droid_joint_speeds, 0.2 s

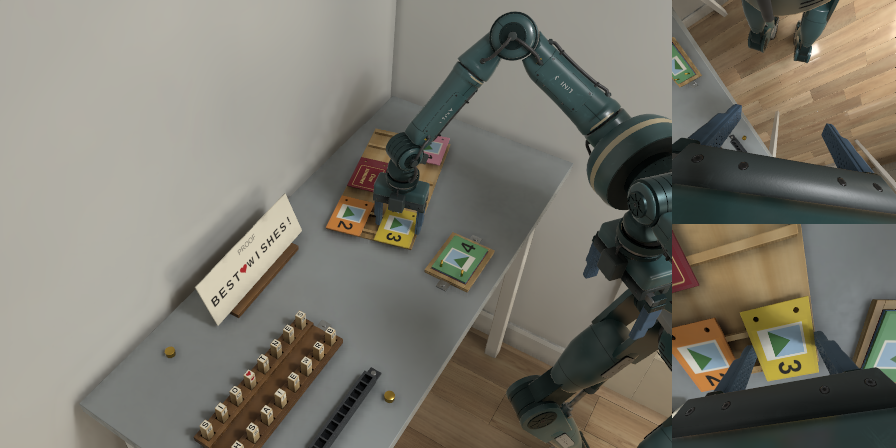R joints -40 133 -5 99 -51 40 133, 404 -455 27, 0 0 -100, -79 62 0, 79. L joints 125 26 -81 114 -51 98 -87, 284 53 320, 0 0 -100, 0 100 0, 110. Torso joints 351. Base. Camera 880 534 1155, -22 -66 -72, -95 32 0

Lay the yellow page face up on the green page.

[0.35, -0.09, 0.00, 0.13, -0.16, 0.27, -0.66, 0.32, 0.00, 0.00, 0.00, 0.00, 0.00, 0.00, 0.00, 0.00, 0.000, 0.000, 0.000, 0.00]
